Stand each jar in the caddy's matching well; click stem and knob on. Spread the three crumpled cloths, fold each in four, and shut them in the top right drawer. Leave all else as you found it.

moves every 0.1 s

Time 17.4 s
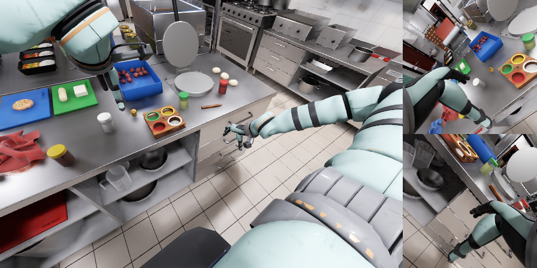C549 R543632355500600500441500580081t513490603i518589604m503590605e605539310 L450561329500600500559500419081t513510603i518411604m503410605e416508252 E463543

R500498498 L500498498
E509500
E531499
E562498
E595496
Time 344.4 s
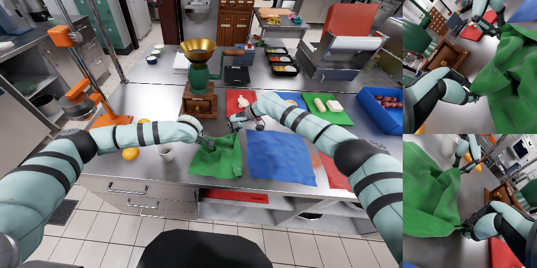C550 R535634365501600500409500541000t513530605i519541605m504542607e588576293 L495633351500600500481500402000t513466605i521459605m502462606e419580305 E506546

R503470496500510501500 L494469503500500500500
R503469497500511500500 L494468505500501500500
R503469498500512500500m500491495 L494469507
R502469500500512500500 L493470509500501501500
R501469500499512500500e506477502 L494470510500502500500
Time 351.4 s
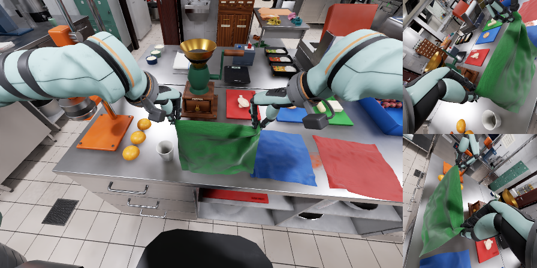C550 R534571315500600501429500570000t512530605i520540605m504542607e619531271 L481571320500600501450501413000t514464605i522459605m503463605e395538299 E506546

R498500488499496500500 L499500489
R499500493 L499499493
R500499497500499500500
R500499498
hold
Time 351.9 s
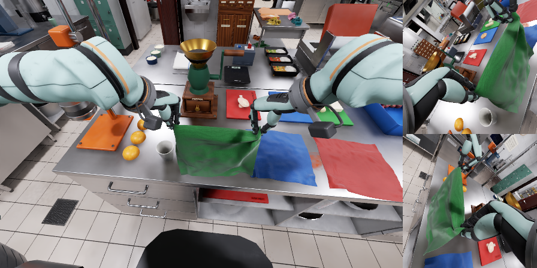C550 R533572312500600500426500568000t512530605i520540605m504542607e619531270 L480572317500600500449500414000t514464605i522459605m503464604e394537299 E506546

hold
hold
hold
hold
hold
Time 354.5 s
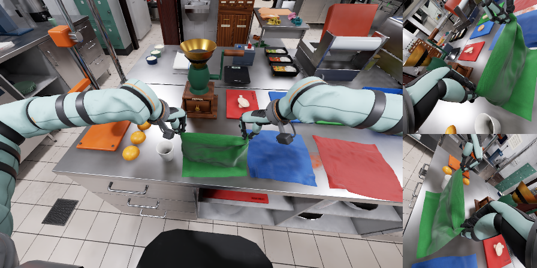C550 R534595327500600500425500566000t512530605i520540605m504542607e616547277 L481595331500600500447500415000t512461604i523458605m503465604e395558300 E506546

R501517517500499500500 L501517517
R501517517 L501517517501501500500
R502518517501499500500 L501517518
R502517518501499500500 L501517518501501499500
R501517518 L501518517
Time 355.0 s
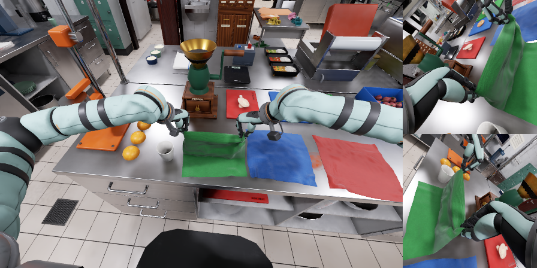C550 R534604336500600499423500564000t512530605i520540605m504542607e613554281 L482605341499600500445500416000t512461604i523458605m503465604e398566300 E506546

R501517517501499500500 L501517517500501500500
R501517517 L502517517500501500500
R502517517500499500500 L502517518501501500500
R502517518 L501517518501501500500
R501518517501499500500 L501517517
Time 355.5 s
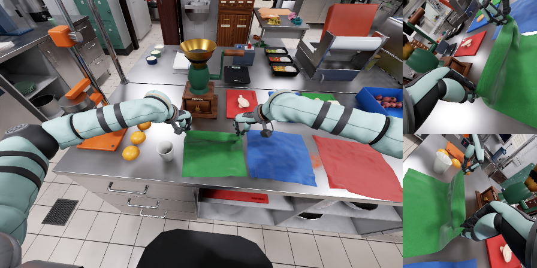C550 R535616347500600499422500563000t512530605i520540605m504542607e608561285 L483616352499600500443500418000t512461604i523458605m503465604e402572301 E506546

R501518517 L501517517501501500500
R501517517501499500500 L502517517
R502516517 L501517518500501499500
R502516518 L501516518500501499500
R502516519500499500500 L502516518501502500500
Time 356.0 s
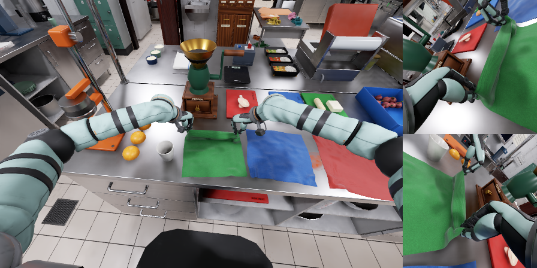C550 R536626357499600500421500562000t512530605i520540605m504542607e600569288 L484627362500600499442499419000t512461604i523458605m503465604e408577302 E506546

R502516519 L502515519
R502515519 L502514519501502500500
R502513517 L502512518
R502510515 L502509515500501500500
R501506510 L501506510500501500500
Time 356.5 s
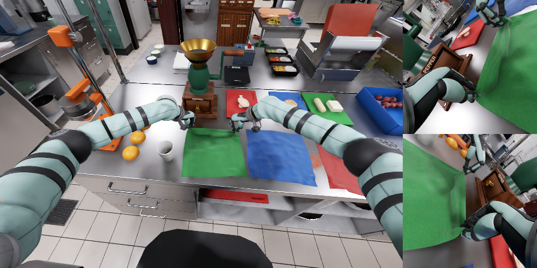C550 R537635368499600499421500561000t512530605i520540605m504542607e590575292 L485635372500600500439499421000t512461604i523458605m503465604e417580305 E506546

R500503505 L500503506501501500500
hold
R500499499
hold
R500498499
Lt502485494
Rt501513495i498496498m499497497 Lt502493497i495506498m500497500
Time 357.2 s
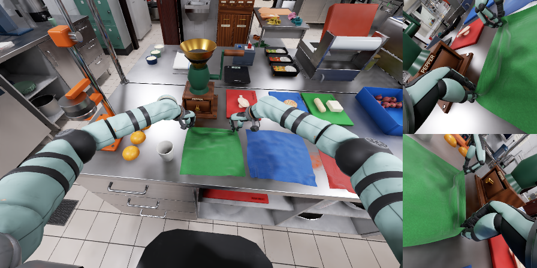C550 R537636370500600500421500561000t512530605i520540605m504542607e588576293 L485636374500600500438500421000t512461604i523458605m503465604e418581305 E506546

Rt501499499i499509501m499509499 Lt501509500i496494500m500485502
Rt500489499i500518500m499517498 Lt501520501i496484500m499477502
Rt501486500i499520500m500517499 Lt501523501i498480500m500479502
Rt500488500 Lt501519500i498485498m501486500
Ri499506500m500504500 L500499499t500508499i499494499
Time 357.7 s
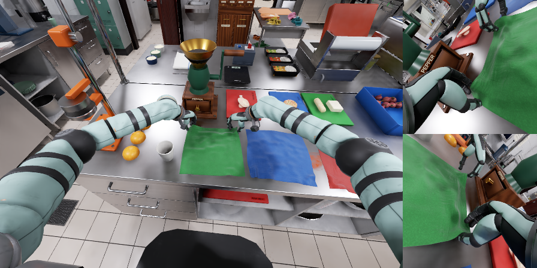C550 R537636370500600500421500561025t513521605i519557605m503559605e588576293 L485636374500600500439500421023t513478605i519442606m503443606e418581305 E506546

Rt500498500 Lt500502500
Lm500499500
hold
Lt500499500
Li500501500
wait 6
R500496498t500496500i500505500m500505500 L500497499t500505500i500495500m500495500
R500493498 L500495499
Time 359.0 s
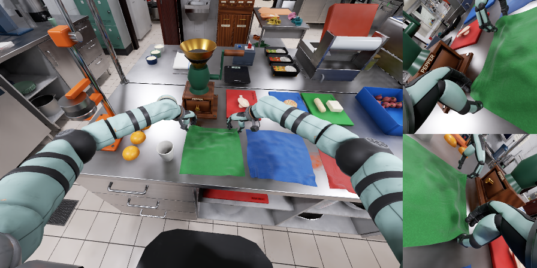C550 R537636369500600500421500561032t513517605i518562605m503562605e588575293 L485636374500600500438500421032t513483604i518439605m504439605e418581305 E506546

R500488499501501499500t500496500 L500491498
R501484498501502499500 L500489498
R501485497500507500500 L500487498500499499500
R501488497500512500500 L499486498500497499500
R502492497500515500500e508487500 L499488498500494500500
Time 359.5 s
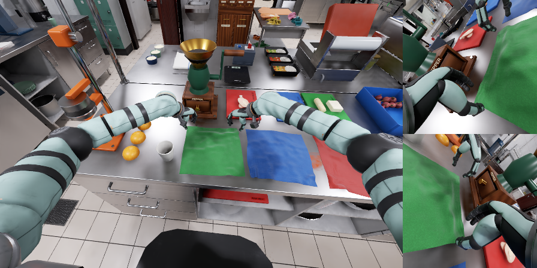C550 R537630369500600500426500567040t513513605i518566605m503566605e592571293 L485632374500600500440500420040t513487604i518435605m504435605e417578305 E506546

R501494497500516500500 L499491497500492500500
R500495497501516500500 L499493497500490500500
R501495497501517500500 L499494497500490500500
R501495496500517501500 L499495496500490500500
R501495496499517500500 L498495496500490500500
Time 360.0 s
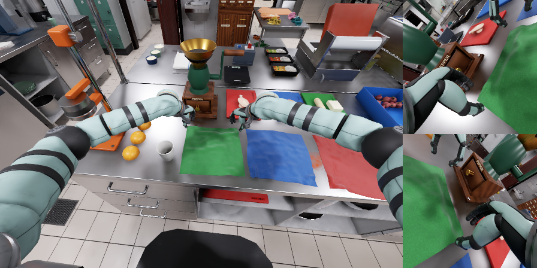C550 R538628368500600501449499586040t513513605i518566605m503566605e596566292 L484628373500600500454500411040t513487604i518435605m504435605e416578305 E506546

R501496496499516500500 L499495497500490500500
R501495496500516500500 L499495497500490500500
R501495497501515500500 L499495497500491500500
R501496498501513500500 L499495497500492500500
R500497498500509500500 L500496498500495500500
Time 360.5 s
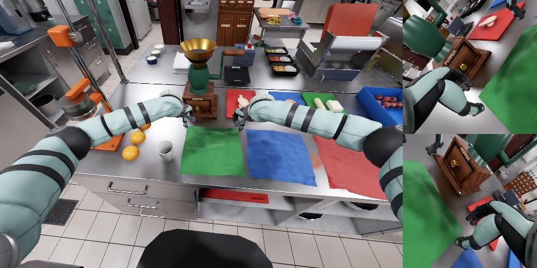C550 R539626367500600501479499598040t513513605i518566605m503566605e596565293 L483626372501600500472500404040t513487604i518435605m504435605e416578305 E506546

R500497498500505500500 L500497498500497500500
hold
R500498498500501500500
hold
hold
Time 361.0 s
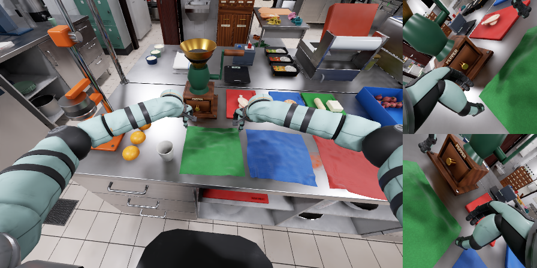C550 R539626367500600501484499599040t513513605i518566605m503566605e595565293 L483625372501600500475500403040t513487604i518435605m504435605e416578306 E506546

R500499499
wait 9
R500500499t500502500i500498500m500498500 L500500499t500498500i500502500m500502500
R500502500500501500500t500506500i500497500 L500503499500499500500t500495500
R499505501t500502500i500498500 L500506499500498500500t500498500
R499508501500502500500 L500509500500498501500t500495500i500503500m500502500
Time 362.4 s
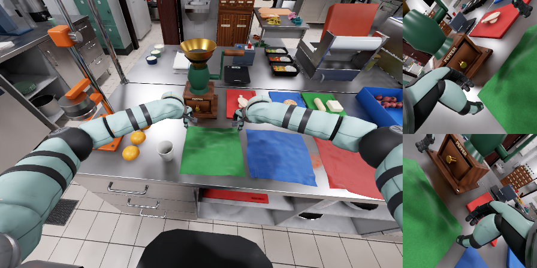C550 R539628367500600501485500599035t513516605i518563605m503564605e594566293 L483628372500600500476500403035t513484604i518436605m504437605e417579305 E506546

R499511502500503500500 L500511500501498501500t500501500i500500501m499500500
R499513502500503500500 L501512500501497500500m500499500
R499512502500502501500t500499500 L501512500500497500500i500499500m500499500
R499510502501502501500 L500510500500498500500
R500506501501502500500 L500507499
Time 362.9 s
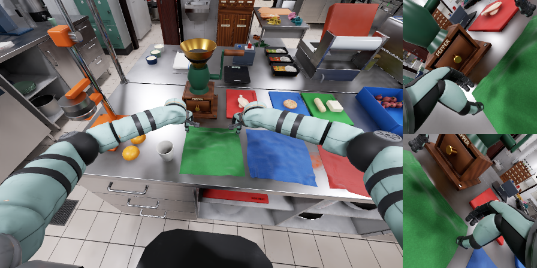C550 R538634369499600501490499599036t513515605i518563605m503564605e591570293 L484634373500600500480500402036t513485604i518437605m503436605e419582305 E506546

R499503499 L500504499501499500500
R499501499
hold
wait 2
R501499499 L500499499
R501501499500501500500 L500501499
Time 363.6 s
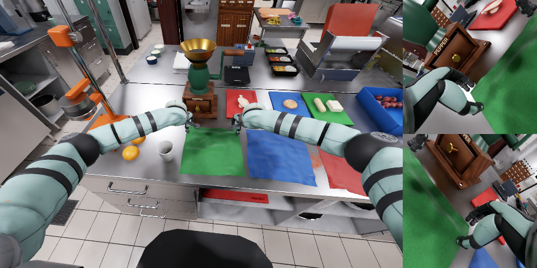C550 R538636369500600501491499600036t513515605i518563605m503564605e590571293 L484636373500600501481501402036t513485604i518437605m503436605e420583304 E506546

R500502499 L500502499
R500502499 L500502499
R500502499 L500501499
R500501498 L500501499
R500501498 L500502499
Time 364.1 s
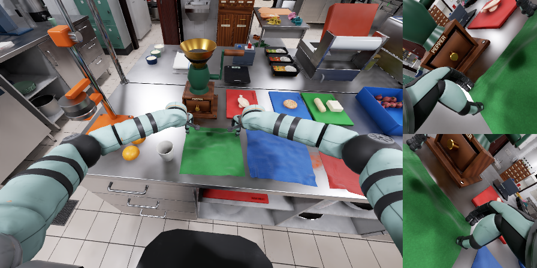C550 R539638369500600501491499600036t513515605i518563605m503564605e590573293 L484638373500600501481501402036t513485604i518437605m503436605e420584304 E506546

R500502499 L500502499
R499502499 L500502499
R500502499 L500502498
R500499499 L500499499
Rm501500500
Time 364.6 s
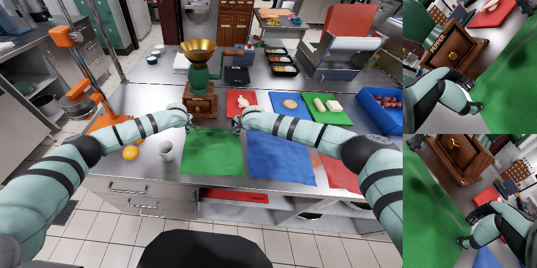C550 R539638370500600501491499600036t512515605i518563605m503564605e590573294 L484639373500600501481501402036t513485604i518437605m503436605e421585304 E506546

L500499500
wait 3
Rm499500500
hold
R500500499t501501500 L500501499
R500501499
L499502498
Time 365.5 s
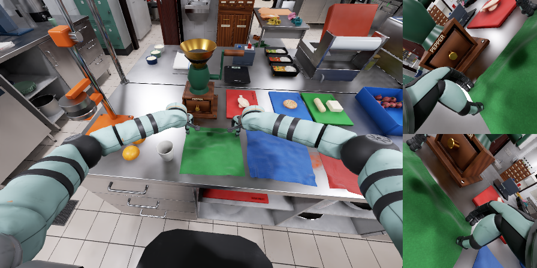C550 R538639370500600501491499600036t512515605i518563605m503564605e590573294 L484639373500600501481501402036t513485604i518437605m503436605e421585304 E506546

hold
L500502499
R500502499
Ri499500500
Rt501500500m501500500 Lt500502500
Lt500502501
Rt501500500 Lt500501501
Rt500505500i500495500m500495500 Lt500496500i500505500m500505500
L500503499t500495500
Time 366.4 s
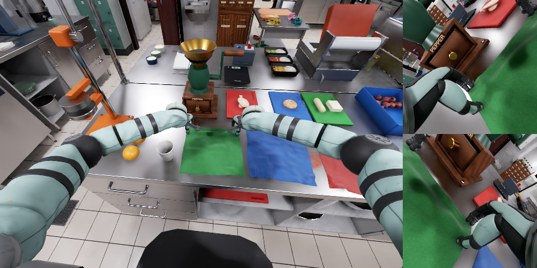C550 R539639370500600501491499600034t513516604i517563605m504562605e589573294 L484639373500600501481501402034t512484605i518437605m503437605e421585305 E506546

R499501500i501495500 Lm500505500
Rt500504500i501495500m500495500 Lt500495500i500504500m500505500
R500502500t500504500i500495500 Lt501495500i500504500m500505500
Ri500495500m500495500 Li500504500m500505500
Rt500504500i500495500m500495500 L499502500t501495500i500504500m500505500
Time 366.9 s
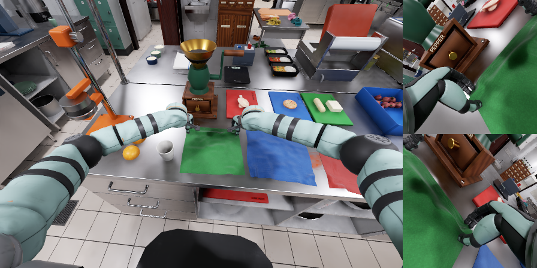C550 R538639370500600501491499600022t512521604i518555605m504556605e589573294 L484639373500600501481501402023t512480605i518444605m503445605e421585305 E506546

Rt500504500i500495500 Lt501495500i500504500m500505500
Rt500504500i500495500m500495500 L500503500t500495500i500504500m500505500
R500501499t501505500i500495500m500495500 Lt500495500i500505500m500505500
Rt501505500i500495500m500495500 Lt500495500i500504500m500505500
R500502500t500505500i500495500m500495500 L500502500t500495500i500505500m500505500
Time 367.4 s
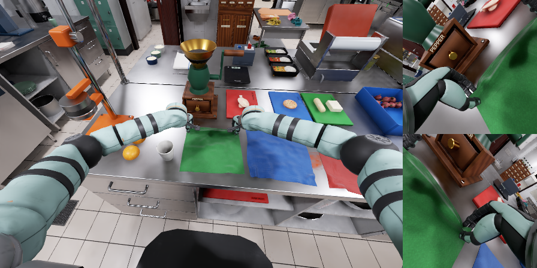C550 R538639370500600501491499600010t512526604i518548605m504548605e589573294 L484639374500600501481501402010t512474605i518450605m503452605e421585305 E506546

Rt500505500i500494500m500495500 Lt501495500i500505500m500505500
Rt500505500i500494499m500495500 Lt501494500i500505500m500505500
Rt500505500i500494499m500495500 Lt500494500i500505500m500505500
Rt500503500i500495498m500495500 Lt500496499i500506499m500506499
Rt501504499i499497499m500499499 Lt500499499i500506498m500505499
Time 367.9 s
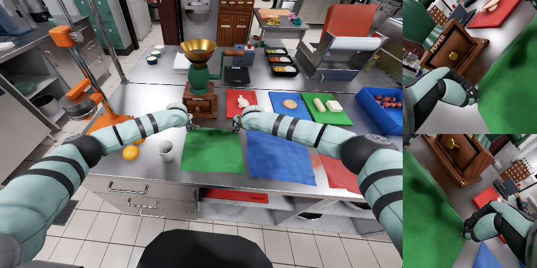C550 R538638370500600501491499600001t512529605i518542606m504542606e589573294 L484638374500600501481501402000t513470606i518457606m503458606e421585305 E506546

Rt501510497i499494498m500497498 Lt500493498i500503499m500502499
Rt502515496i499492497m500495498 Lt500488497i499505498m501502498
Rt502515496 Lt501485496i499506498m501503498
Rm500495498 L500502499
R500502499m500495497
Ri498491496m501494497 Li499508497
Lt501486496
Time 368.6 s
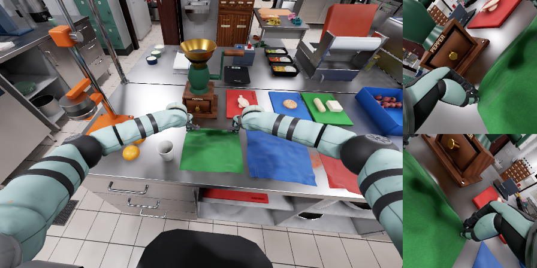C550 R538638370500600501491499600000t512529606i520542605m503542606e589573294 L484638374500600501481501402000t513469605i518457606m504459606e421585305 E506546

hold
hold
Lm500505498
hold
hold
Lt501486495
R500503499
hold
Li499509497
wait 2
R500501499t502517494i496490496 L500501499t501483494i498510496m501505497
R500498499t502521492i496488494m500492496 L500498498t501479493i498512495m501507497
R500494498i497487494 L500494497499499499500t501479492
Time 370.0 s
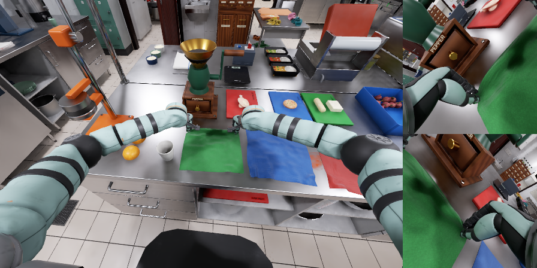C550 R538638369500600501491499600000t511530605i518542605m504542606e590573294 L484638373500600501481501402000t513469606i519458605m503460606e421584304 E506546

R500488496i498486494 L499488496t502478492i498513495
R499484492500499500500i497487494 L499484493m501507496
R499483490 L499483491
R499484489t503522492 L499484489t504479492
R500485489 L499485489
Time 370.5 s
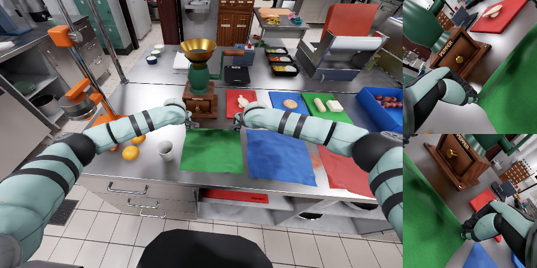C550 R538632366500600501490499600000t511529606i519539604m503542606e594570292 L484632370501600500482500402000t511468605i515458605m503461606e417582304 E506546

R499486489500500500500 L499486489
R499486489 L499486489
R499486488 L499485488
R499486488 L499485488
R499486487 L499487487
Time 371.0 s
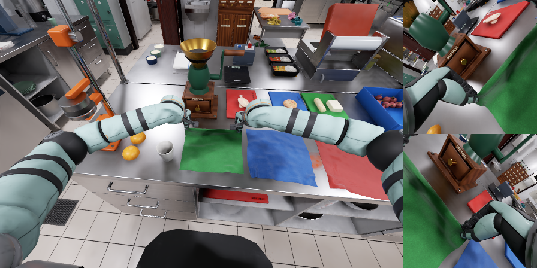C550 R538625360500600501490499600000t510529606i519537604m503542606e598566291 L483625364501600500482500402000t511468605i515458605m503461606e413580303 E506546

R499488486 L499488486
R498490484 L499490485
R499492484 L499493484
R499495483 L499496482
R499498482 L499498482
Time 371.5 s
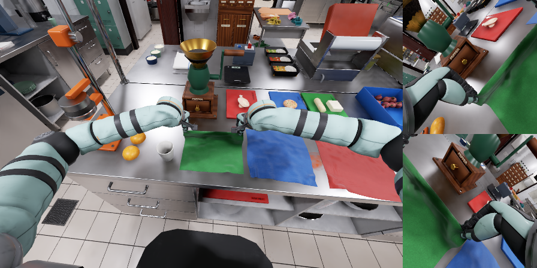C550 R537620353500600501491499600000t510529606i519537604m503542606e602564289 L483620356501600500482501402000t511468605i515458605m503461606e409579302 E506546

R499500482 L499499482
R498502483e503498498 L498501482
R498504483e503500498 L499504483
R499505484499500500500 L499506484
R499508485 L499508485
